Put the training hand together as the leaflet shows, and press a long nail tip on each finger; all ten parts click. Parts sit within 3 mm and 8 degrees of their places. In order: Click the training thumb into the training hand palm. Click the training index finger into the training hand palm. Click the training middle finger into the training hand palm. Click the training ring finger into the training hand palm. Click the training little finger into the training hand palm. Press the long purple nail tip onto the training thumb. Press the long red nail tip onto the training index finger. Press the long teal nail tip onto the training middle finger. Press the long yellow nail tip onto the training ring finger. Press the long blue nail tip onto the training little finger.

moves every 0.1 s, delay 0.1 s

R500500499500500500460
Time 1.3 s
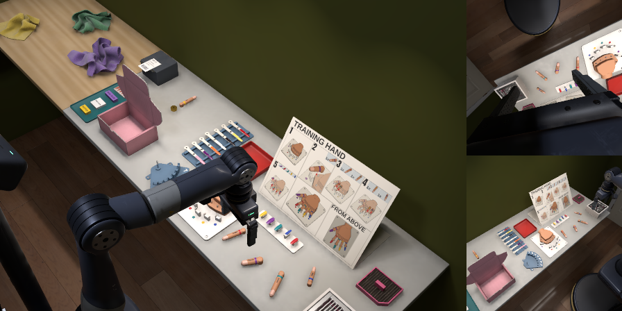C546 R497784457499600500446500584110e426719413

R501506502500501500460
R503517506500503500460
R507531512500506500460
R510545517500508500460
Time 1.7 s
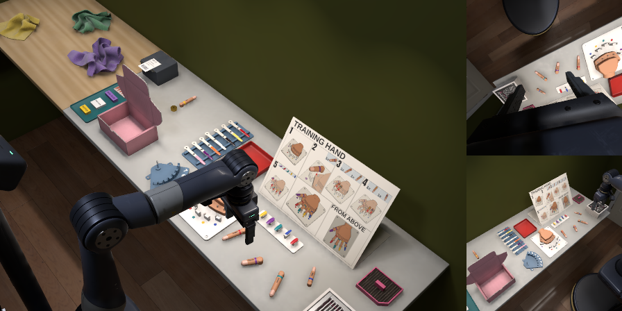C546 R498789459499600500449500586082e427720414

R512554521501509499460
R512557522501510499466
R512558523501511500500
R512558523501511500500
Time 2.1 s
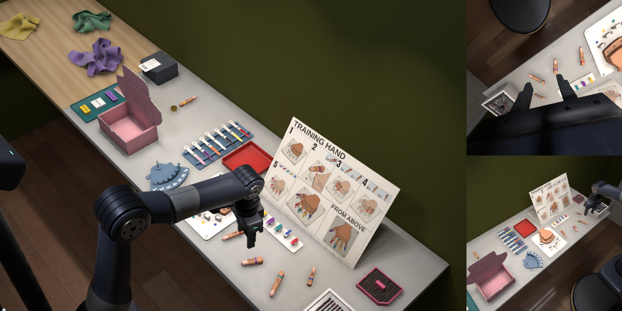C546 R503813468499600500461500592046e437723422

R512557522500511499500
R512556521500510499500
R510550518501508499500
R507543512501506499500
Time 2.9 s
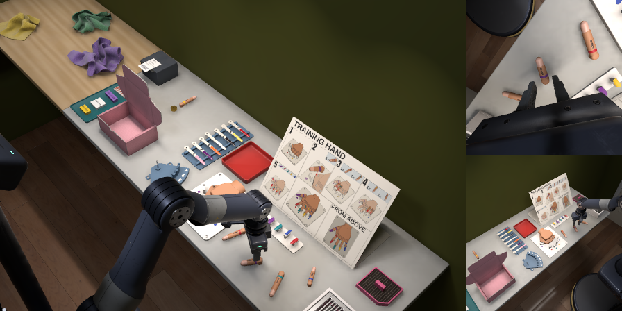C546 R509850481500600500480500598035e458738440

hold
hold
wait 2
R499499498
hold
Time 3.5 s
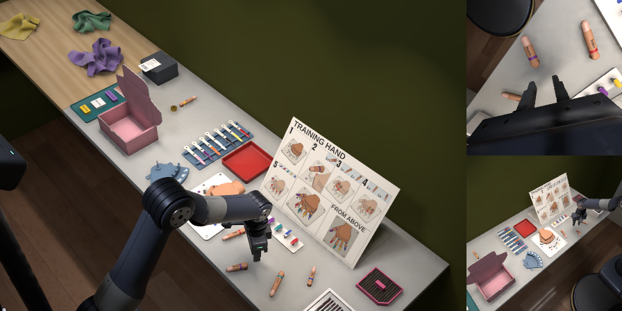C546 R509850481500600500480500598035e458738440

hold
R499499499
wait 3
R492499496500499500500
R483500492500497500500
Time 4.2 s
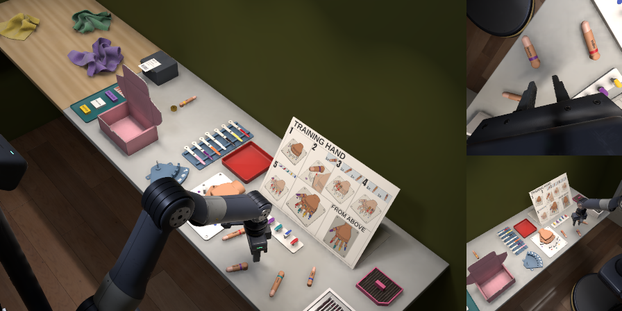C546 R509850480500600500480500598035e458738440

R477500490500496499500
R477499489500497499500
R483499491500498500500
R490500494
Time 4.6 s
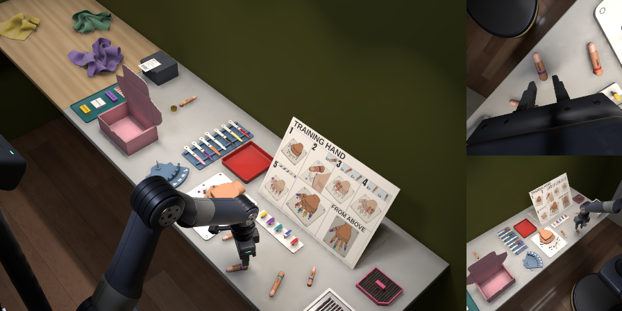C546 R501850477501600500476500597035e453733438

R496500498500499500500
R498499499
hold
hold
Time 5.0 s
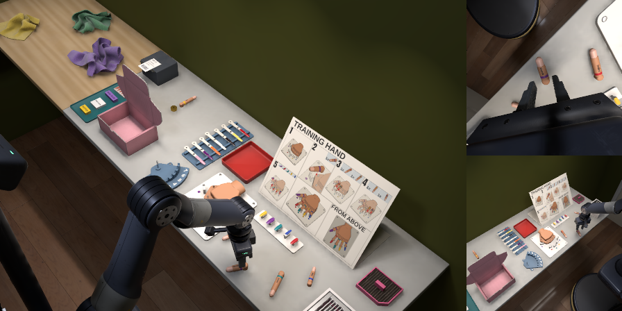C546 R498850475501600500474500597035e451732437

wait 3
R500508499500500501500
R500516499
R501522499
R500522499
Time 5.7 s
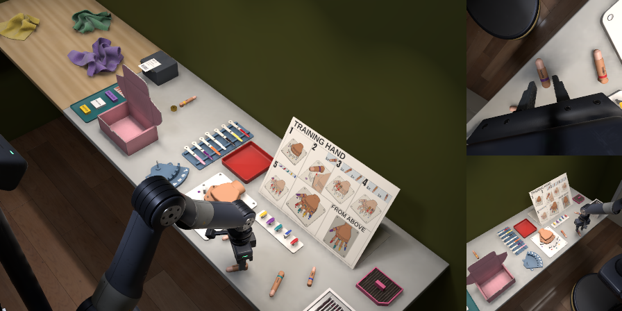C546 R498854475500600500474500597035e453734438

R500517499
R500509500
R500503500
hold
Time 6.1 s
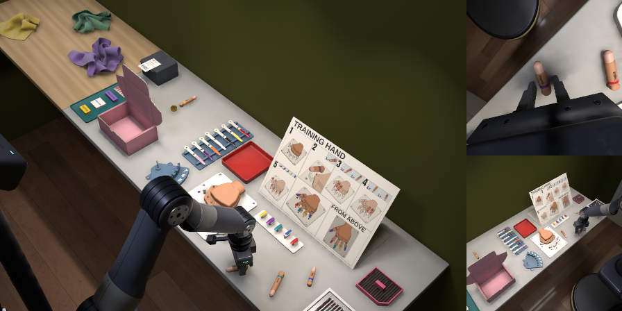C546 R498861475500600500474500597035e457737441

hold
R499499499500500500465
hold
hold
hold
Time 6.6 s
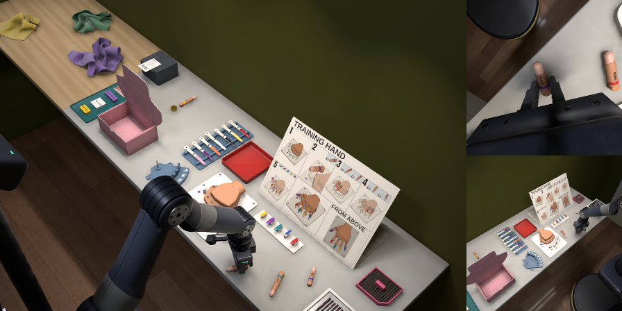C546 R498861475500600500474500597020e457737441

R500500499
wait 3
R500488499
R499476501
R495465511
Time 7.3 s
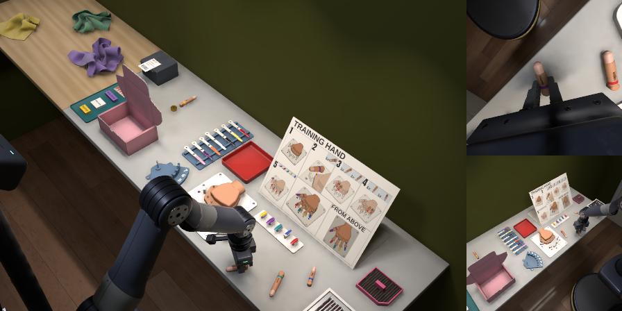C546 R498859475500600500474500597019e456736440

R491461525500501500500
R486472541500502500500
R481489552500502500500
R479498558500502500500
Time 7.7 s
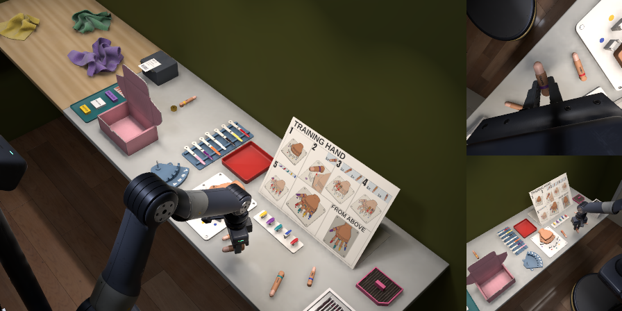C546 R494845486500600500476500597019e448733440

R479500558501503501500
R480500557
R480500558501502500500
R479500559501503500500
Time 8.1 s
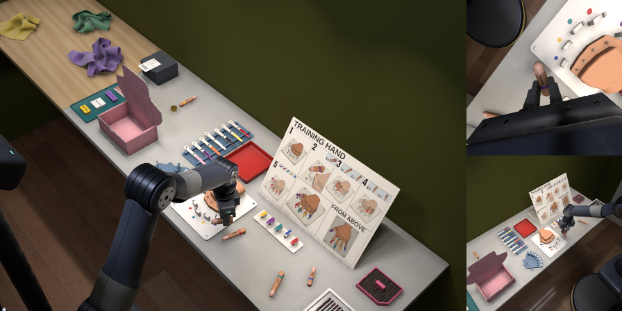C546 R486845511499600499479501598019e446739454

R479500557501503500500
R480499557501502500500
R481499555501502500500
R484502545
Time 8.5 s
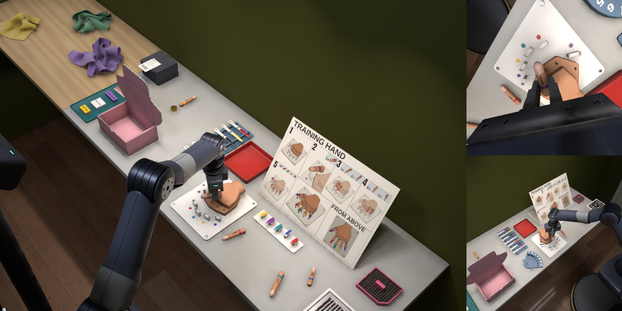C546 R477845537500600499483501599019e444750468

R488505533501501500500
R493507518
R497508506
R500505500
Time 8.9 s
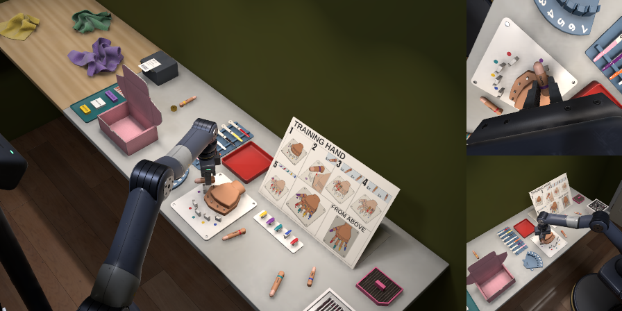C546 R471847552500600499485500599019e442762478

R500501499
hold
hold
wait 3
R502502498500501500500
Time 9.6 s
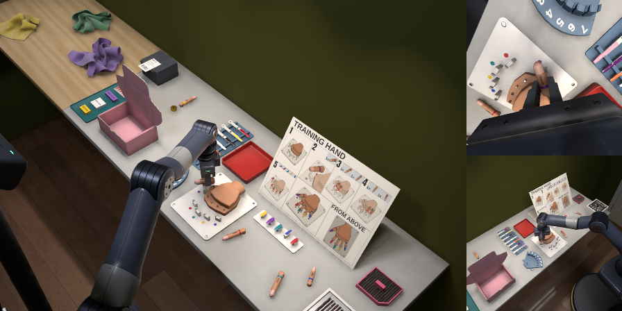C546 R471849553500600500485500599019e442762478

R505506498
R504510498500501500500
R501511499
R500510499
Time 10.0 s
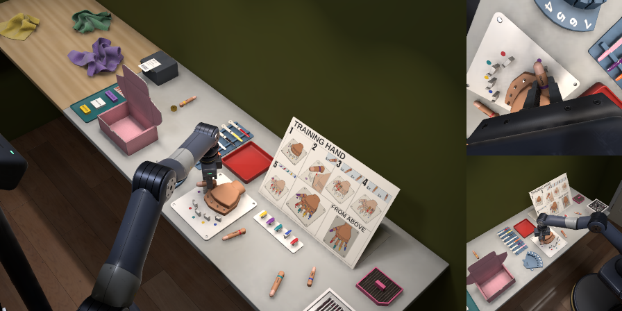C546 R473852553500600500486500599019e443764479

R500508499
R500508498
R500508499
R500510499
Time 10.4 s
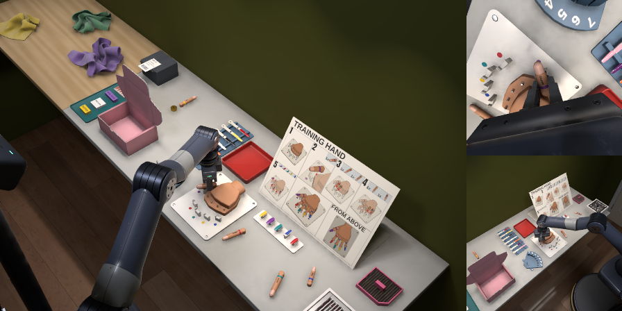C546 R473855553500600500486500599019e443765480

R500512499
hold
R500511499
R500506499
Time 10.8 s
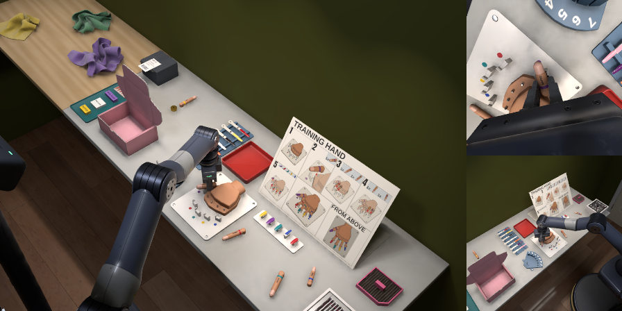C546 R473855553500600500486500599019e443766480

R500501499
R500500499
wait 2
R500500499500500500510
R500500499500500500505
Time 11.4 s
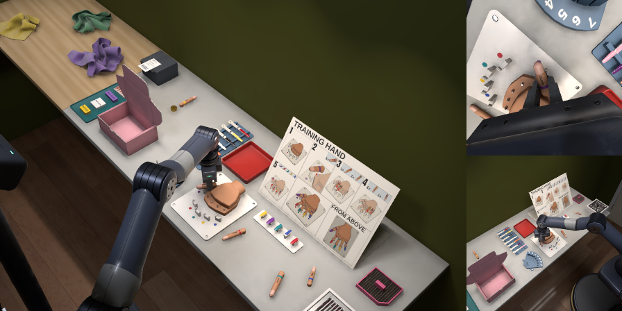C546 R473855553500600499486501599019e443765480

hold
hold
hold
hold
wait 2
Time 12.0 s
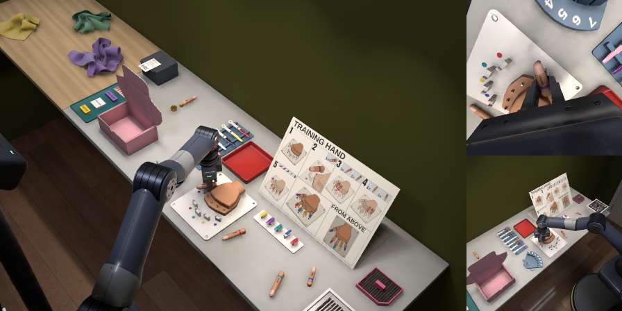C546 R473855553500600499486501599024e443766480

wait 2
R500489498
R501479496500499500508
R509474484501497500500
R518476468500494500500
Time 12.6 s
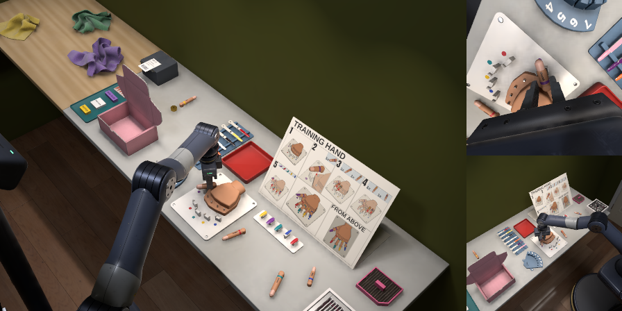C546 R473850552500600500485500599030e443764479

R525483455500492500500
R526495451500491500500
R527499449499490500500
R527499449499490500500
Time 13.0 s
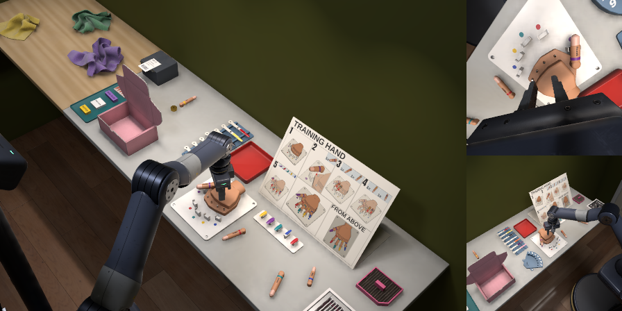C546 R484845533499600500473500596032e447751467

R527499450500490499500
R525500453500491499500
R519508462499493500500
R513515475499496500500
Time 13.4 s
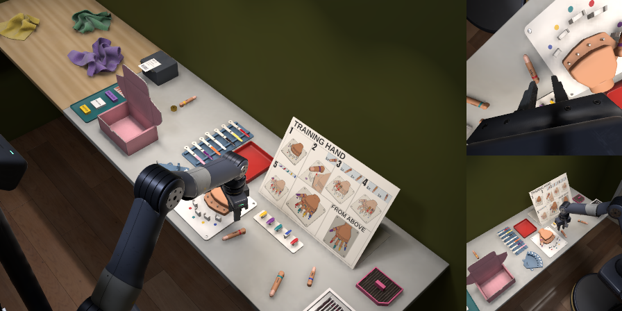C546 R495845512500600500459500591032e451743456

R506515488500498500500
R502510495
hold
R499501500
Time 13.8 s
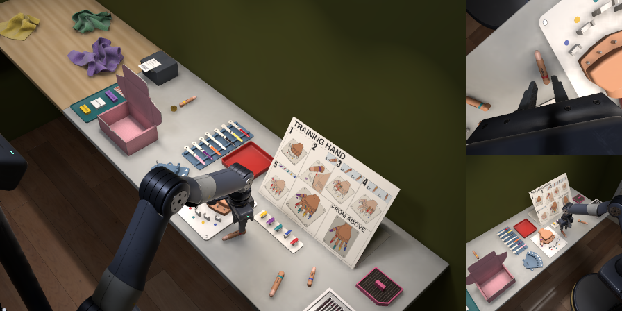C546 R498851508499600500457500590032e454744454

hold
R500499499
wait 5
R500506500
R500514500500499499500
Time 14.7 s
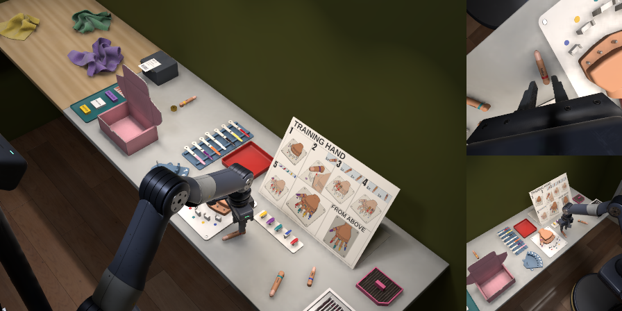C546 R498851508500600500457500590032e454744454

R500519499
R500520499500499500500
R500514499
R500508499
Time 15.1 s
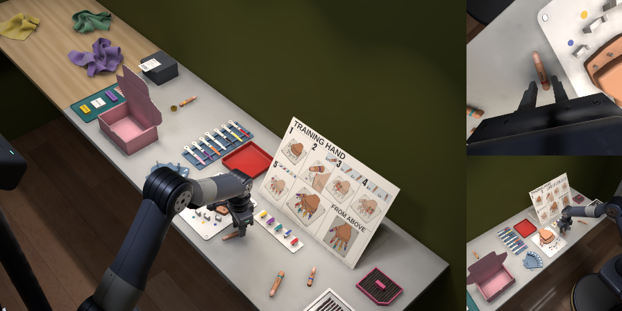C546 R498859508500600500456500590032e456747457

hold
hold
R499499499500500500469
hold
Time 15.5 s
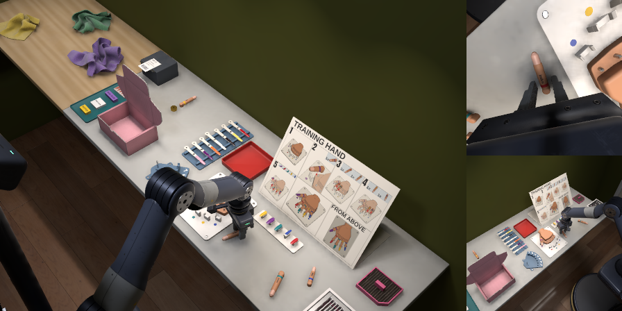C546 R498861508500600500456500590032e457748458

hold
hold
hold
hold
R500488499
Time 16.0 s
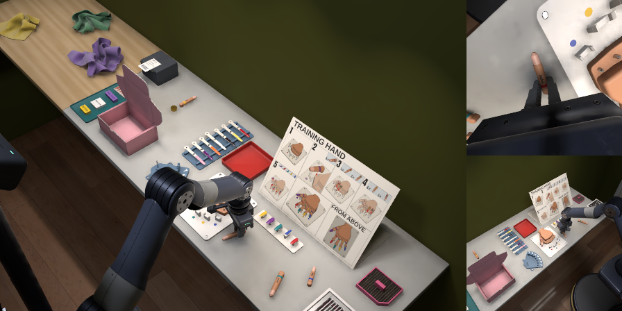C546 R498861508500600500456500590015e456748458

R498474500
R490463510
R479461521500499500500
R468473534500498500500
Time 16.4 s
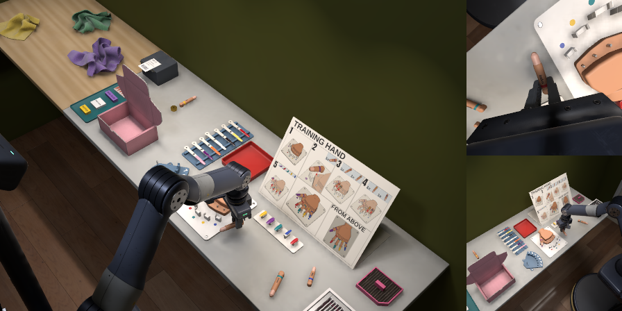C546 R495849511500600500455500590015e453744456

R460489543500497500500
R456499546500497500500
R459500543501497500500
R465504536
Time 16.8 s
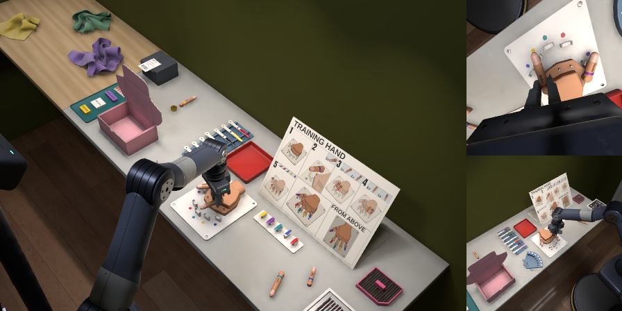C546 R480845527501600499452501588015e444745463

R473509528501498501500
R486511514
R495509504
R499505499
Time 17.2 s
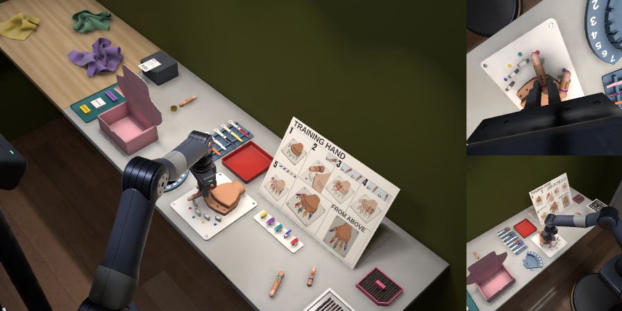C546 R469848540500600500450501586015e440751470

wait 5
R500499499
hold
hold
R500502499
R500506499
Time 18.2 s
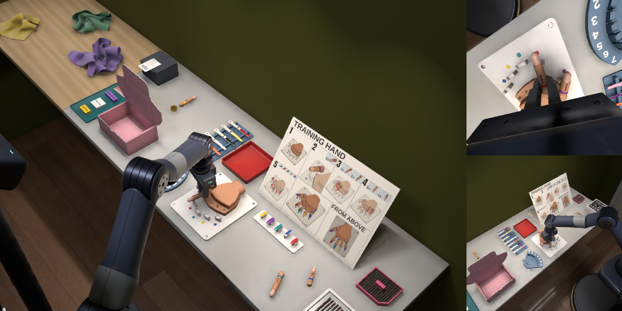C546 R468850540500600500450500586015e440751471

R500507499
R500507499
R499507499
R499508498
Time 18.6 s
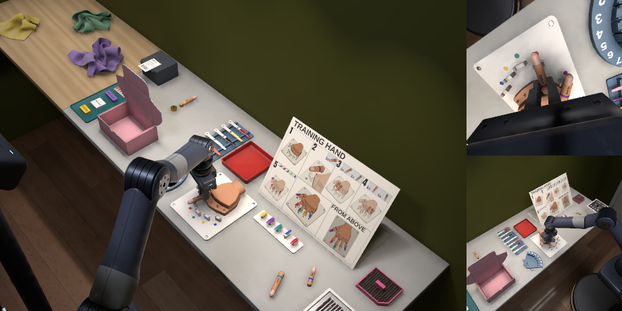C546 R468853540500600500450500587015e441753472

R500508499
R500508499
R500510499
R500511499
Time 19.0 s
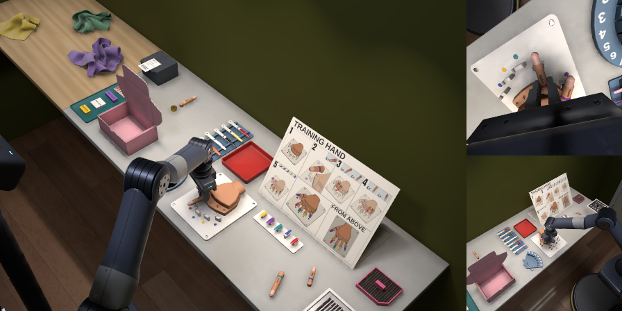C546 R468855540501600500450500587015e441753472

R500511499
R500510499
R500505499
R500501499
R500500499
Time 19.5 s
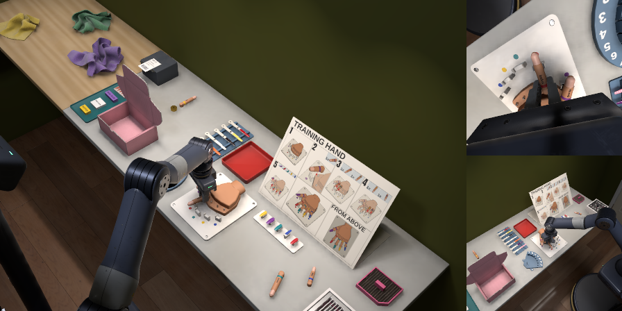C546 R468855540500600500450500586015e441754472

hold
hold
R500500499500501500510
R500500499500501500504
R500500499500500500500
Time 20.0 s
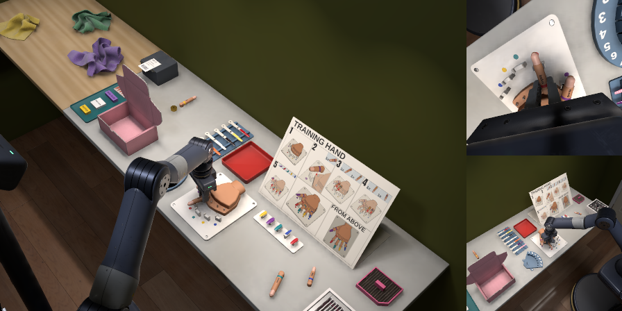C546 R468855540500600500450500587015e441754472

hold
hold
hold
R500488499
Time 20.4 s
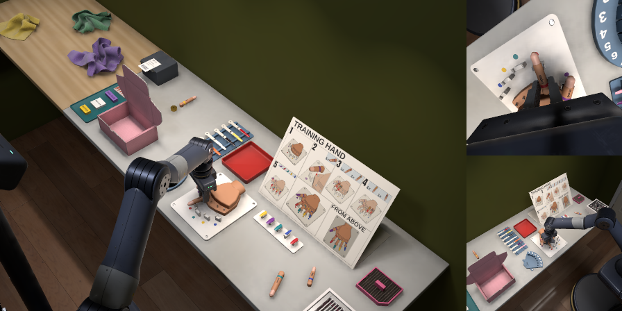C546 R468855540500600500450500587019e441754472

R502477496500500500514
R512474483500496500500
R524479468500493500500
R533487458500491500500
